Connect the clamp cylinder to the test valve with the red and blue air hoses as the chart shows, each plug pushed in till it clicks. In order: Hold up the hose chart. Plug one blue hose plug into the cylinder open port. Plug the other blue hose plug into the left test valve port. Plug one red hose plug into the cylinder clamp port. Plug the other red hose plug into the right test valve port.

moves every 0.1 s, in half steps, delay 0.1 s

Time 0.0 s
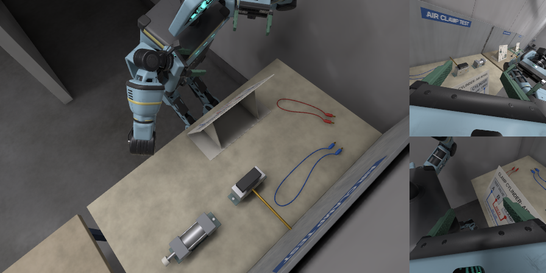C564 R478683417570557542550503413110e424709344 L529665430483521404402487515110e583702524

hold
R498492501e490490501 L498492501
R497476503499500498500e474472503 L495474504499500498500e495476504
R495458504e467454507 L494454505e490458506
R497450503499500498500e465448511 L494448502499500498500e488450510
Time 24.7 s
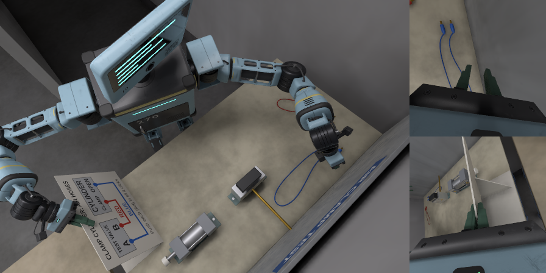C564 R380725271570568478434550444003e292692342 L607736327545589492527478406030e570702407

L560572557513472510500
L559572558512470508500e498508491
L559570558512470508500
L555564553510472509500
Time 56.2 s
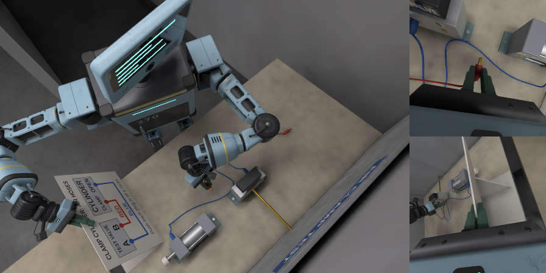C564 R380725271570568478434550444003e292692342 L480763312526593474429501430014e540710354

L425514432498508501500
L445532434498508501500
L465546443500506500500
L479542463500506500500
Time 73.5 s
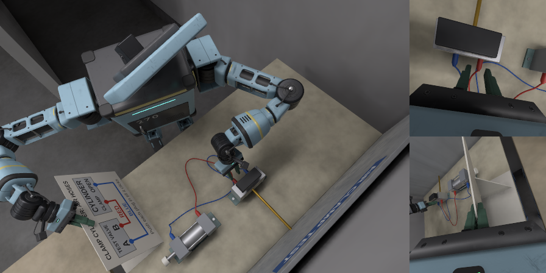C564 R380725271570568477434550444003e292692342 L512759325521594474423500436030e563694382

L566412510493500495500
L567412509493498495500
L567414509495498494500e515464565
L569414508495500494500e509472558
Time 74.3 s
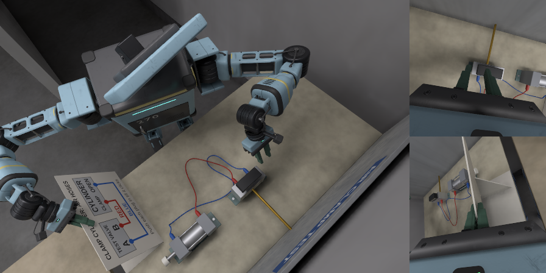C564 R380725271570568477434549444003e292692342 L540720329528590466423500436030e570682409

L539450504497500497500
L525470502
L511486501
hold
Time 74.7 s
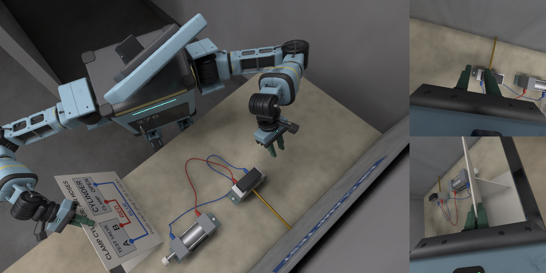C564 R380725271570568478434550444003e292692342 L549709330530588464423500436030e570680414

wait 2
R497500500
R495500497 B499502501
R491500495 B498503502
R488500495500502500500 B497505504
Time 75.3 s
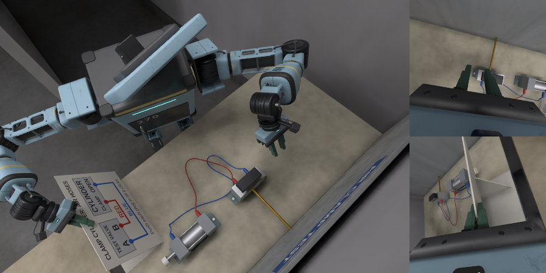C564 R379725271570568478434550444003e292692342 L549709330530588464424500435030e570680414

R482500491 B496506505
R478500489500502500500 B495507505
R477500488500504500500 B494508506
R473500486500504500500 B493510507
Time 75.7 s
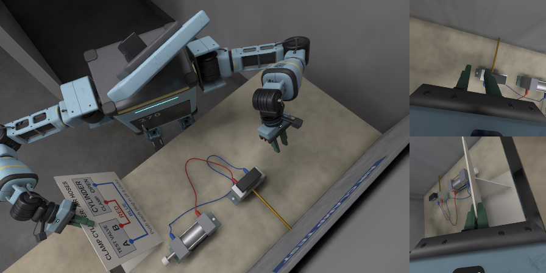C564 R379725270570568478434550444003e294692344 L552709334531588465424500434030e572680418

R469500484500504500500 B493511508
R466500483500504500500 L501500502 B492511509
R465500481500504500500 B492512509
R463500481500504500500 B491513510
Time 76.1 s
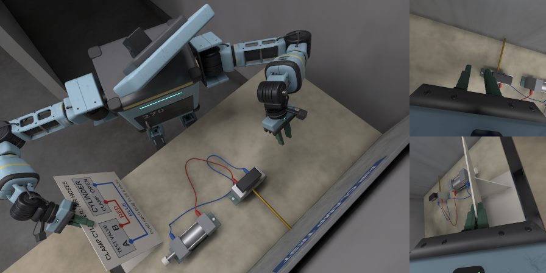C564 R379725270570568478434550444003e298691347 L557709342531588465426500433030e574680426

R461500479500506500500 B491513510
R463500480 B491513510
R462500478500506500500 B491514510
R462500478 B491514510
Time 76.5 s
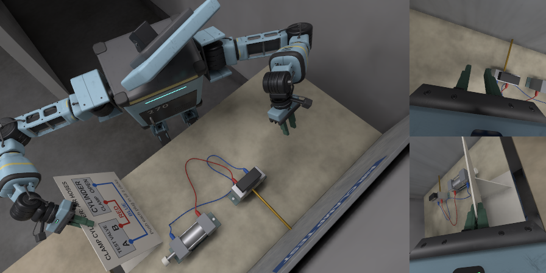C564 R379725270570568478434550444003e304691350 L563709351532588466428500431030e578680436

R463500479500504500500 B491513510
R463500479500504500500 B491513510
R462500480500506500500 B491512510
R466500482 B492512509
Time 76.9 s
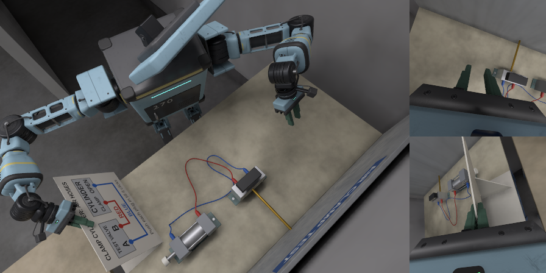C564 R379725270570568478434550443003e309691352 L568709361533588467430500428030e581680447

R468500485500504500500 B492511508
R473500484500504500500 B493510508
R474500486500504500500 B494509507
R477500486 B495508506
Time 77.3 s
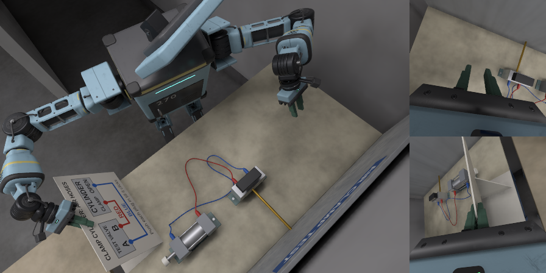C564 R379725270570568478434550444003e314690354 L573709370534588468432500427030e583680456

R481500488500502500500 B496507505
R486500492 B496505504
R490500495500502500500 B497504503
R492500495
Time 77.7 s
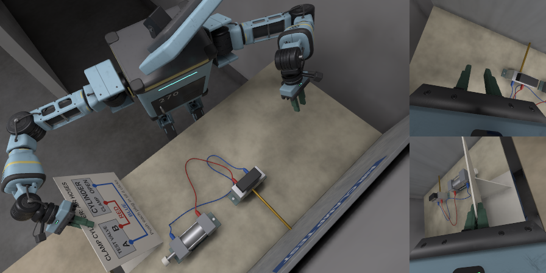C564 R379725270570568478434550443003e317690355 L576709375535588469433500425030e584680461

hold
hold
hold
hold
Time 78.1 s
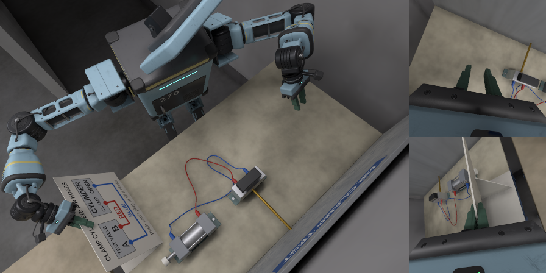C564 R379725270570568478434550444003e318691355 L576709376535588469433500425030e584680462

hold
R500474500
R501450502
R509436506500498500500
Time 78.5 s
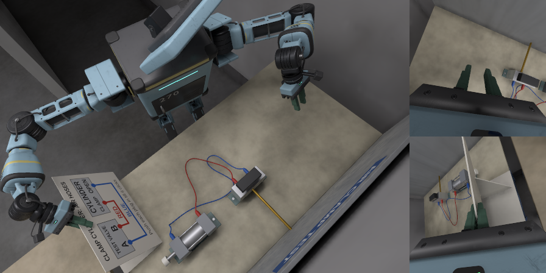C564 R379722270570568478434549444003e318690355 L576709376535588469434500425030e584680462

R519436516500494500500
R540446531500488500500
R561462549500482500500
R577480563502476499500
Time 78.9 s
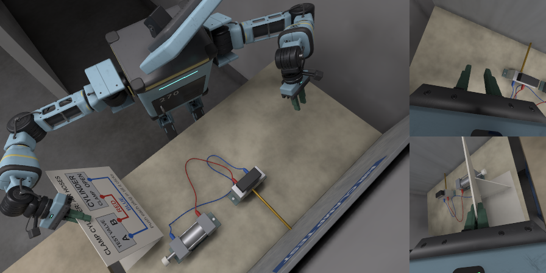C564 R385710275570569482437549439003e318690354 L576709376535588469434500425030e584680462

R581492570501472497500
R584500572501472497500
R583500574502474499500
R580498573503472501500
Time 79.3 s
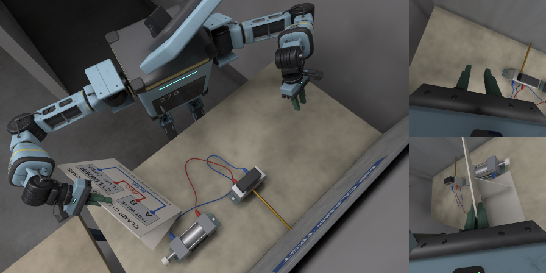C564 R403709290573568496451549428003e319690353 L576709376535588469434500425030e584680462

R580498573500472500500
R581498575500474500500
R579498576502474499500
R578498577502472499500
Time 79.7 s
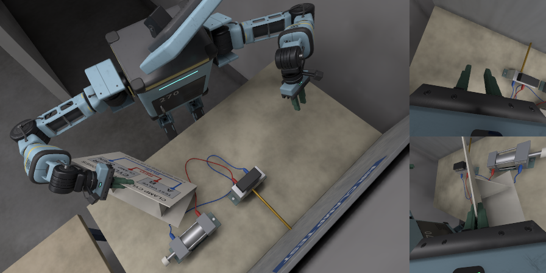C564 R421709306572569511465548420003e322692347 L576709376535588469434500425030e584680462

R578498577502472499500e536508452
R576498578502474499500
R576496578502474499500
R576498578500474500500
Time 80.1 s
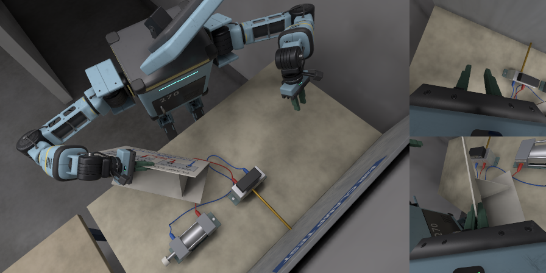C564 R437709323568568525483549414003e330694337 L576709376535588469434500425030e585681462

R575498576500474500500
R573498577502474499500
R573498577502474499500
R576498578502474499500
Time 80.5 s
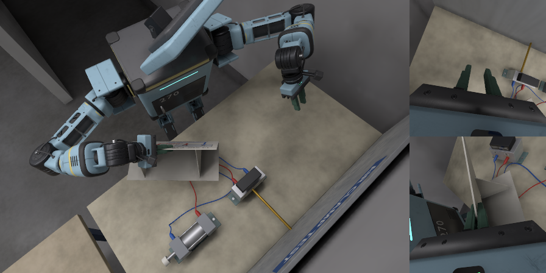C564 R454709339562569538500549413003e344696325 L576709376535588469434500425030e584681462

R575498576500474500500
R575498576501474502500e610496458
R573498577503474501500e611494467
R573498577502474499500
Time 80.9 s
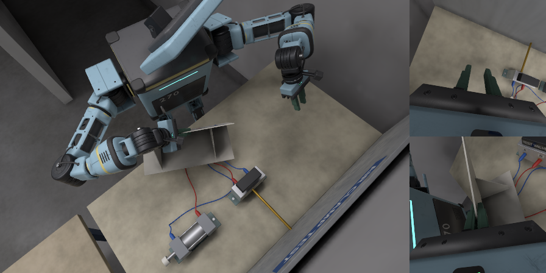C564 R470708356553569549516549414003e367697314 L576709376535588469434500425030e584680462

R572500575502476499500
R574500574500478500500
R576502573500478500500
R576504573500480500500
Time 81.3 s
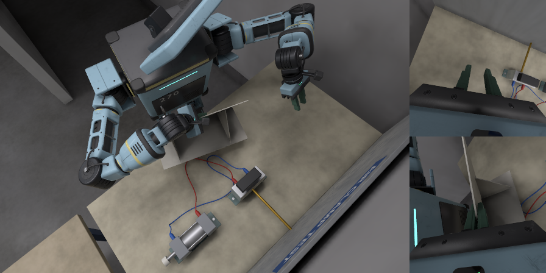C564 R486709373544569558532548418003e392696310 L576709376535588469434500425030e584680462

R575506572503482501500
R576508571501482502500
R576510571500484500500
R576510571500486500500e599494542
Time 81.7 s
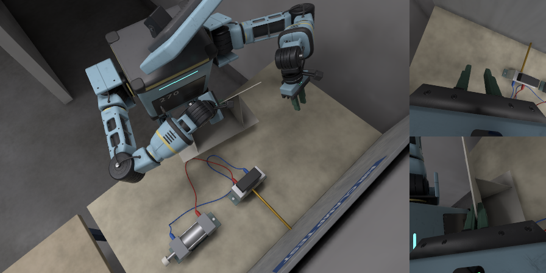C564 R503711388534569564543549424003e418696314 L576709376535588469434500425030e584680462

R574510567502486499500e592496547
R566516558502488499500
R553522545501490502500
R538526531500494500500
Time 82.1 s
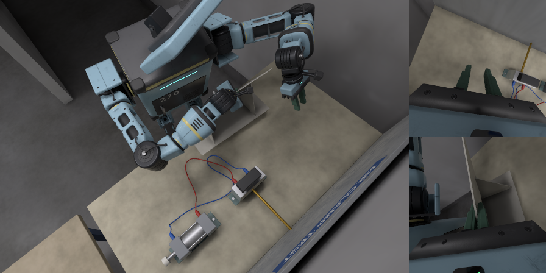C564 R518714402528569567551549429003e438696324 L576709376535588469434500425030e584680462

R523528519500496500500
R513532510
R509534506
R506534506
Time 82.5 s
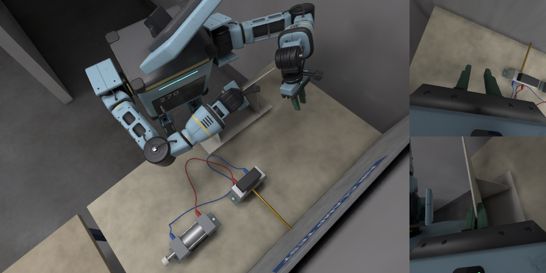C564 R523721406526569568553548430003e445699329 L576709376535588469434500425030e584680462

R503528505
R501516502501500502500
hold
hold
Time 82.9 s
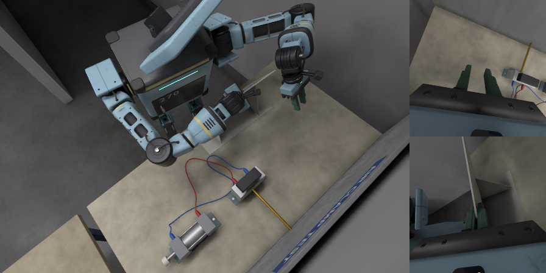C564 R524726407525568568553549431003e445702330 L576709376535588469434500425030e584680462

R500504500499500498537
hold
hold
hold
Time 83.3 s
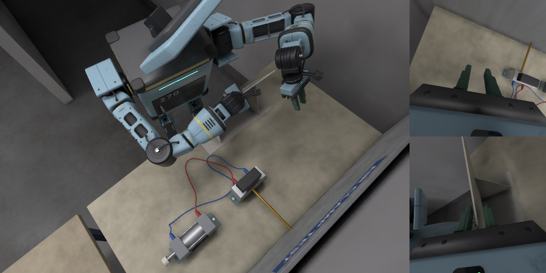C564 R524726407526569568553549431030e445703330 L576709376535588469434500425030e584680462

hold
hold
R498496497
R493480481
R486462462
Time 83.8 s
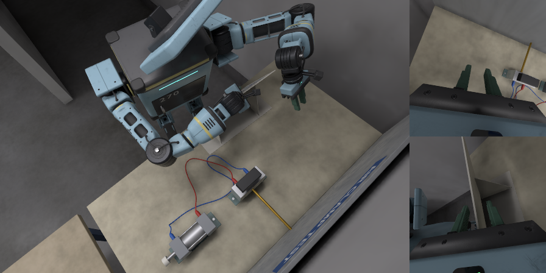C564 R524726407526569568553549431040e445702330 L576709376535588469434500425030e584680462

R474446443492500495500
R464438433485500488500
R458440432477500481500
R458450439473500479500
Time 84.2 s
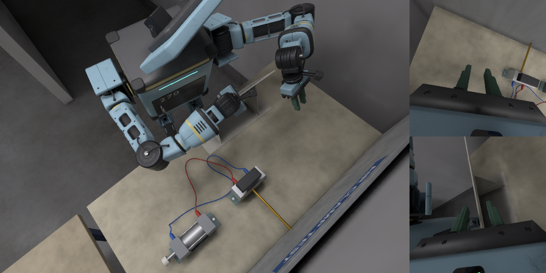C564 R519715396529571564555542428040e437696324 L576709376535588469433500425030e584680462

R466462455477500481500
R477476470484500486500
R489488486
R497498495497500499500
